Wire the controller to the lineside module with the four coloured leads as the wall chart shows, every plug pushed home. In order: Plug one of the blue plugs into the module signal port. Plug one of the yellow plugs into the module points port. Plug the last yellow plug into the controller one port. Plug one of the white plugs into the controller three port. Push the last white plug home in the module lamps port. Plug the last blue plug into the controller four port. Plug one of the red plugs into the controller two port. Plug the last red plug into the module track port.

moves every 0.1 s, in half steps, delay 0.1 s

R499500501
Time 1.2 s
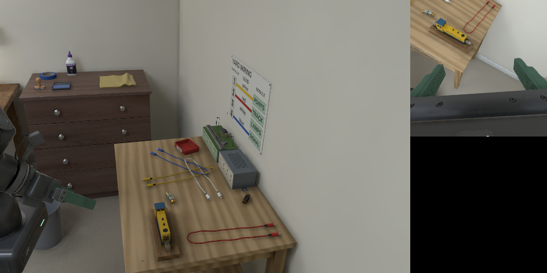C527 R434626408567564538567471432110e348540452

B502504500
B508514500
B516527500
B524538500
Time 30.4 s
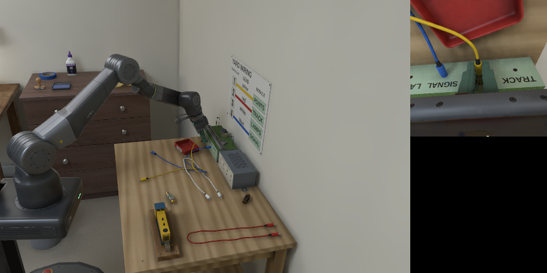C527 R508697617532594508473501596010e425595565

R494498497
hold
hold
R496498499500500500514
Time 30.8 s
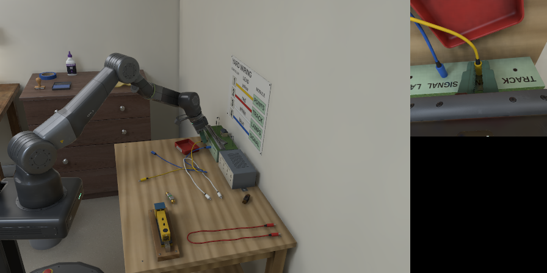C527 R508697617534594509473500596010e425594564

hold
hold
hold
hold
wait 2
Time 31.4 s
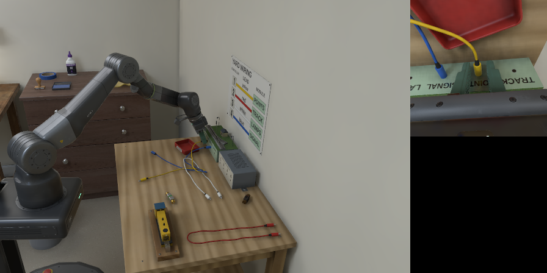C527 R507697617534594509473500596024e425594564

hold
R490482490
R478464482500498500500
R462456464500486500500
R451460450500472500500
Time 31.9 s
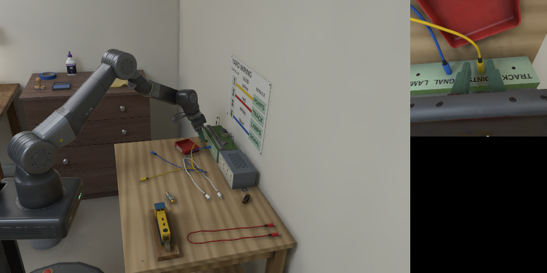C527 R504692614533594510471500596024e423590563

R450468448500452503500
R455480452500434503500
R458488455500424503500
R456490450499424501500
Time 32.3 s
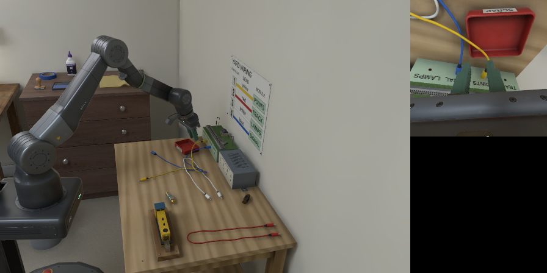C527 R494687604526594522436500577024e418576553

R455490449499424501500
R453492448500422503503
R452496443500422503500
R450498442499422501500
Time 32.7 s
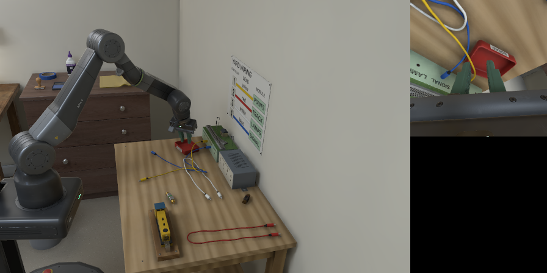C527 R485686593509594532405499530024e418568543

R452498441497422503500
R452500438499424504500
R450502436500424503500
R451502435500422503500
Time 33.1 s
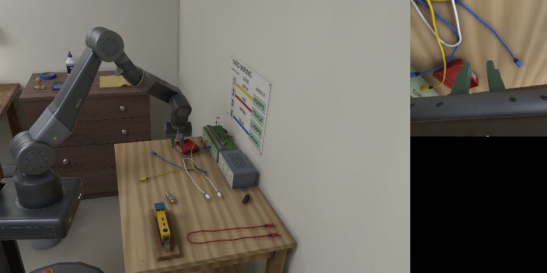C527 R475686580489594531404498474024e419566536

R453502436499422501500
R453504436499422501500
R456504436499424501500
R457506438499424501500
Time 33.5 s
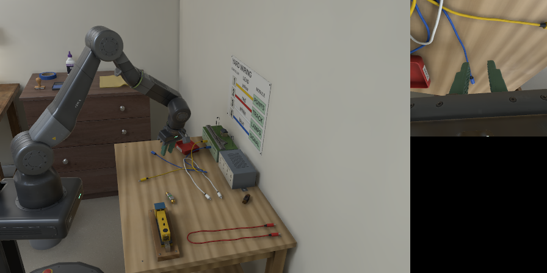C527 R465687566473594520434497425027e419564533

R459508439499424501500
R460508440500424503500
R463508443500424503500
R466510446499424501500
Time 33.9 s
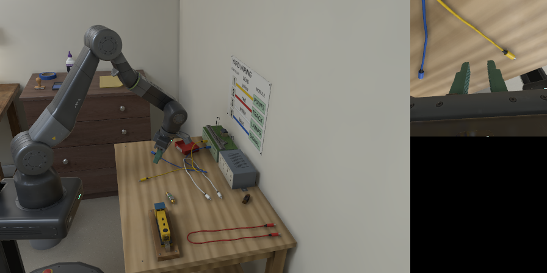C527 R457688555466594504478497402027e418564532

R467512450499430501500
R469516454499440501500
R474520464499464501500
R479520475500486500500
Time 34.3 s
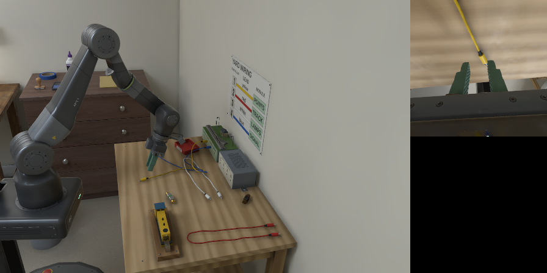C527 R450692543468593485533496406027e416563534

R488512486500496500500
hold
hold
hold
hold
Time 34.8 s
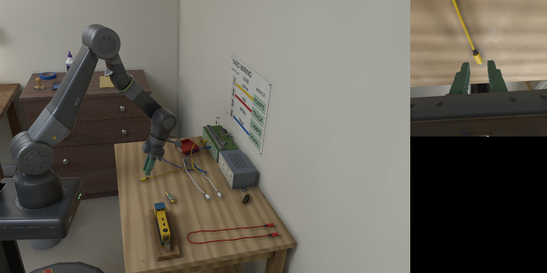C527 R448694541468593484536496407027e417563534

R494512497
R491524497
R490530496499500501500
R487532493
R489526495
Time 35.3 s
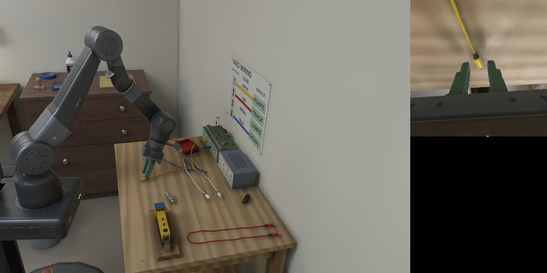C527 R447699541468593483536496407027e419565536

R491518495
R496508496500498500500
hold
hold
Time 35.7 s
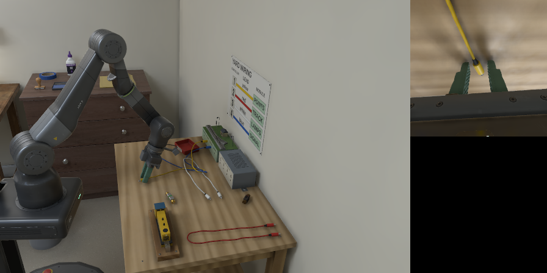C527 R445703540467593483536495407027e421568538

R499500499500500500473
hold
hold
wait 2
R497500497
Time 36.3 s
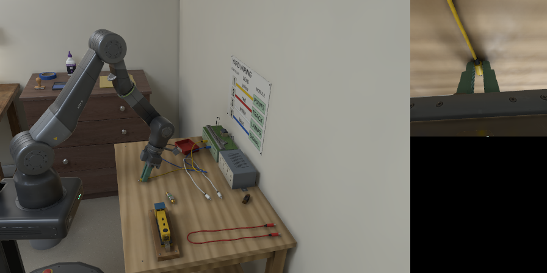C527 R445703540467593483537495407011e421568538

hold
hold
R499480499
R499458499
R500432500
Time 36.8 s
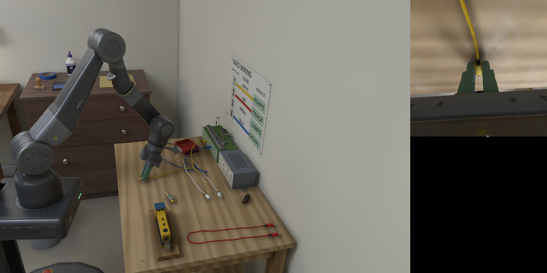C527 R445700540467593483537495407011e420567537

R503412500500502500500
R506400500500508500500
R509396503500518500500
R512398508500540500500
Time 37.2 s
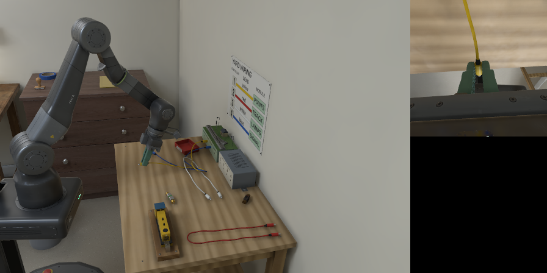C527 R446681540467593484533495406011e410558530

R517404511500562500500
R523412513500574500500
R529420516501576499500
R536428520501576499500
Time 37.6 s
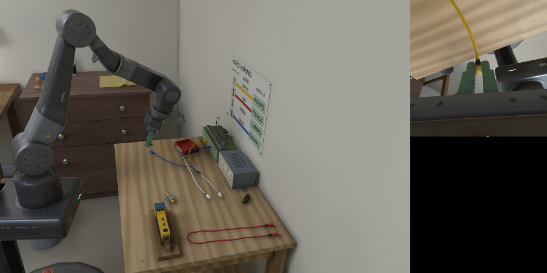C527 R451661543464593500487495401011e402551520

R543438521501574499500
R554452524501574499500
R563466527501576499500
R570484528501576499500
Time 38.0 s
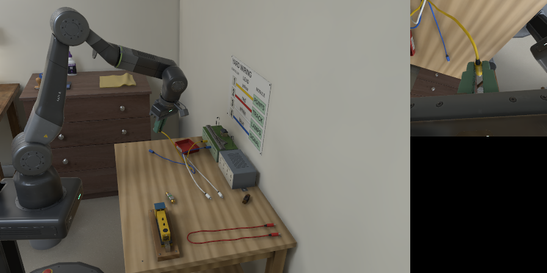C527 R462649549471594520436497424011e400548514

R574498529500576497500
R577510529500576497500
R576520528500576497500
R573530525500576497500
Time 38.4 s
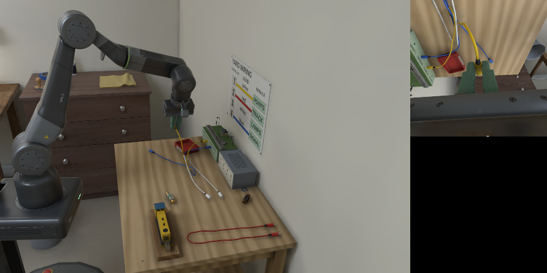C527 R478650555487594532404497471011e405551515

R571536523500576497500
R568542521500574497500
R564550519500574497500
R558556517500576494500
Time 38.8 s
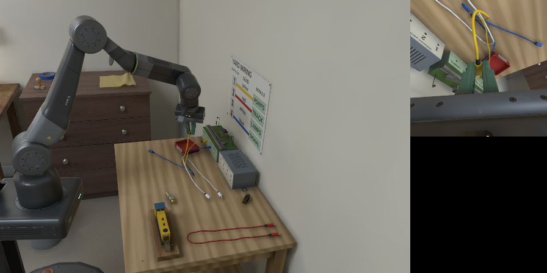C527 R494658560507594533404498526011e411555519

R556560514500576494500
R550564511500576497500
R547572509500576497500
R543578507500574497500
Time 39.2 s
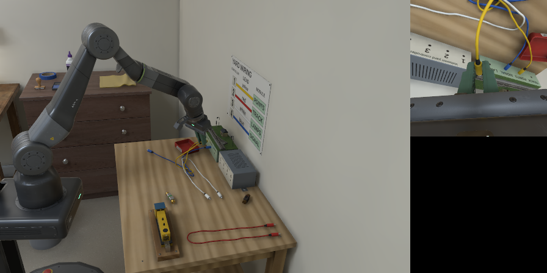C527 R506672563525594524434499575011e418561526

R538582506500568497500
R533584506498548496500
R526578505500526497500
R517560502500510497500
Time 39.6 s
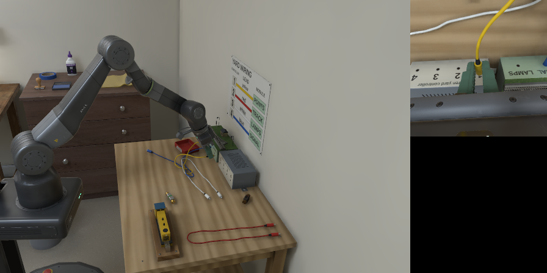C527 R514689565534593510471500596011e428572536

R508540500
R503520500500500500500
hold
hold
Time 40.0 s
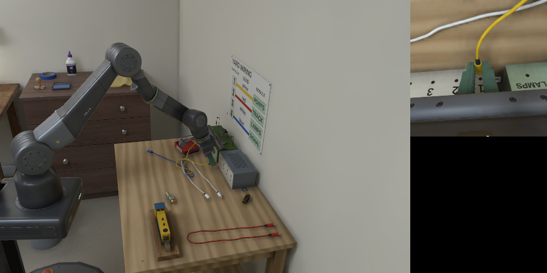C527 R517697566535593510474500596011e433578539

hold
R503498500
R506498503500500497500
R509498503
R510498501
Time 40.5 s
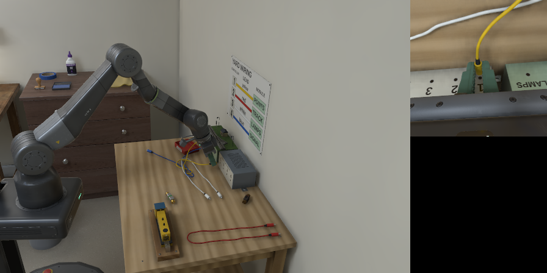C527 R518697566536593509473500596011e433579539

R510498501
R510498501
R511496503
R514498502
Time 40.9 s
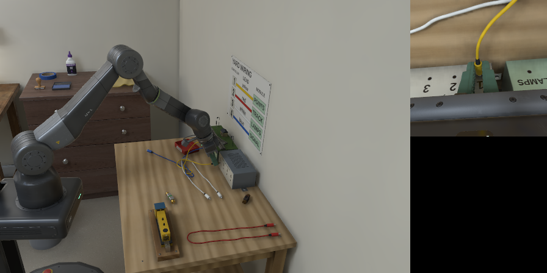C527 R520697567535593509474501596011e434580539

R516498504
R517498502
R516498504
hold
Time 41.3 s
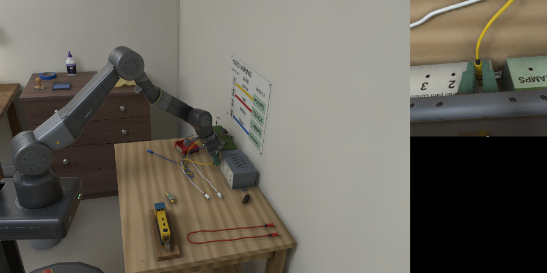C527 R522697567535593509473500596011e435582540

hold
R501498499
R496498499
R494498497
hold
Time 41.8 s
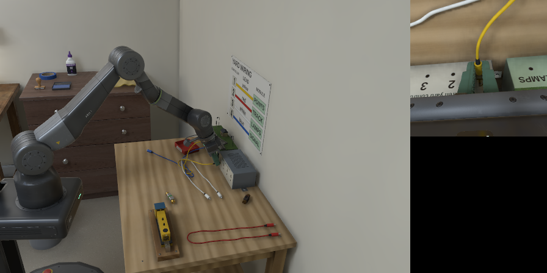C527 R522697567536593509473500596011e435581540

hold
R496498499500500500513
hold
hold
hold
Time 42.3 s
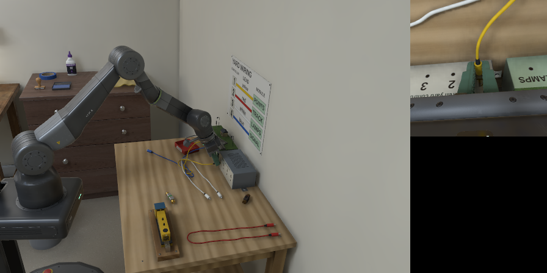C527 R522697567536593510473500596011e435581540

R497498497
hold
hold
hold
R490480493
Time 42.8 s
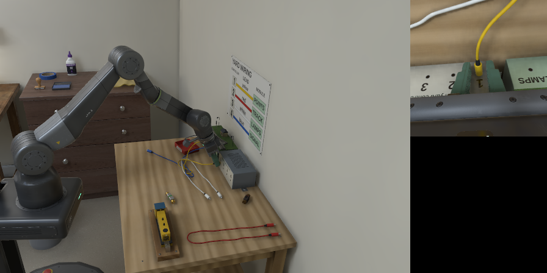C527 R521697567536593509473500596024e435581539

R483462486500504500500
R475452465500520500500
R472454443500540500500
R472464422500558497500
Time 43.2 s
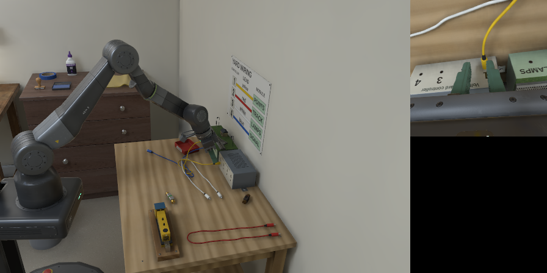C527 R517690562537593506484500599024e431576537

R473480409500570497500
R475494402499574499500
R476504397499576499500
R479510397500576497500
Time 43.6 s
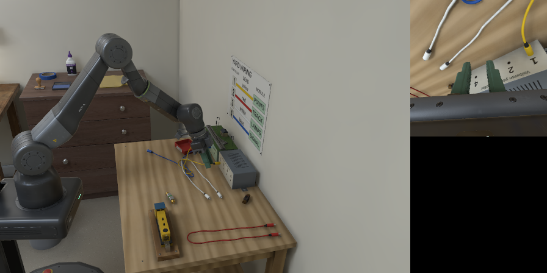C527 R512686542536592486534501594024e427570532

R480516404500574497500
R484522418499568499500
R488526434499560499500
R496526455499538499500
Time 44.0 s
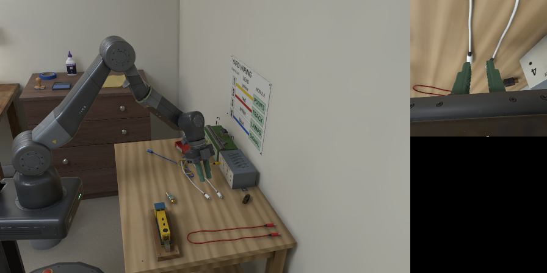C527 R509691523525592469577500564024e431571527

R499524472499516499500
R500514486
R498504496500500500500
hold
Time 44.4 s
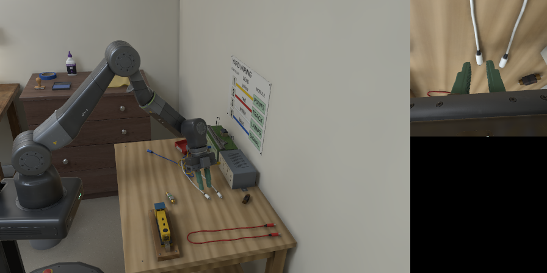C527 R509695518521592466585500553024e435574526

hold
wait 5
R501510496
R505522491
R507530487
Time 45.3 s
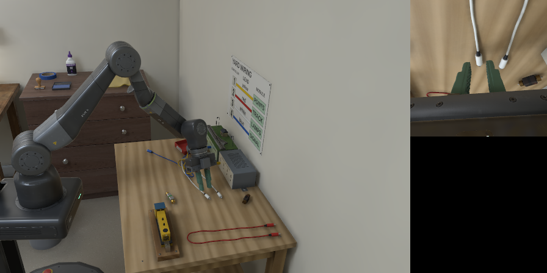C527 R509697518521592466584500554024e435575526

R505532486
R503526489
R501518493
R500508497
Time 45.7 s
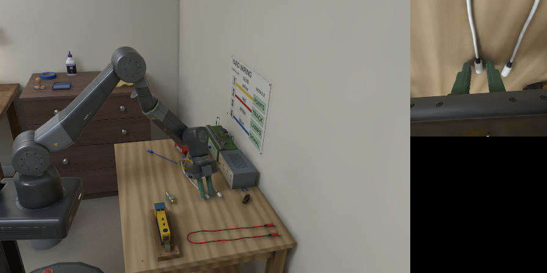C527 R510703515521592466584500553024e439579526

hold
hold
R499502499500500500477
hold
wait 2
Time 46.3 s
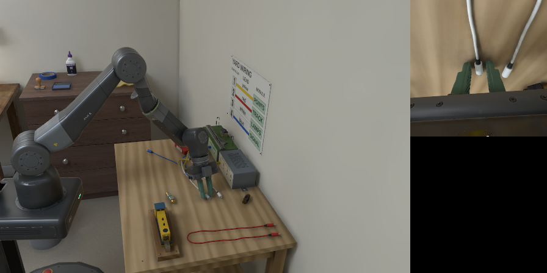C527 R510703515522592466584500554023e440579526

hold
hold
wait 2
R500484500
R500464503500496500500
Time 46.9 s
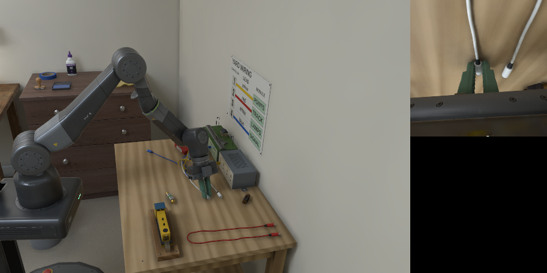C527 R510703515521592466584500554011e440579526

R502448513500476500500
R505446527500454500500
R507456542500440500500
R510470553501432501500
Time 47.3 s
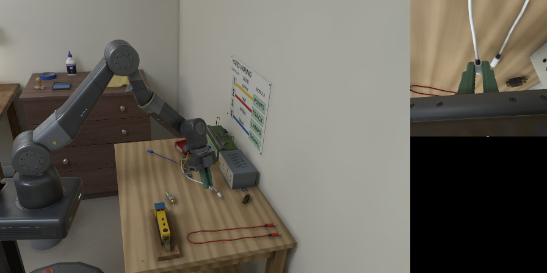C527 R512693520529592472570500572011e434573525

R512484561501428501500
R513494565500426500500
R516504565500426500500
R521512559501428501500
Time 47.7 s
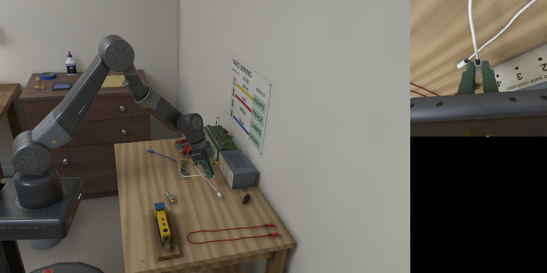C527 R515690533539592490522501597011e430570526

R525520546501434501500
R526524533500444500500
R523522522500464500500
R520518514500482500500
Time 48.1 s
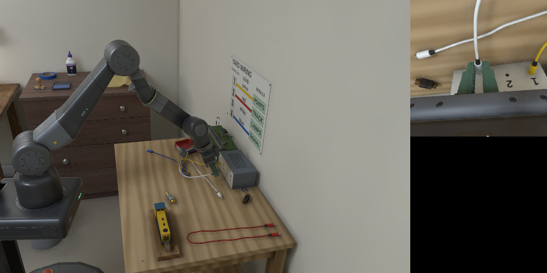C527 R520695543538592508478500598011e434574527

R511510505
hold
hold
hold
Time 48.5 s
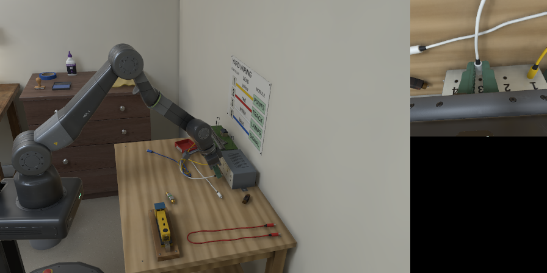C527 R522697544538592510473500596011e437577528

R504496501501500499500
R510496504
R511496503501500499500
R511498503
R511498503
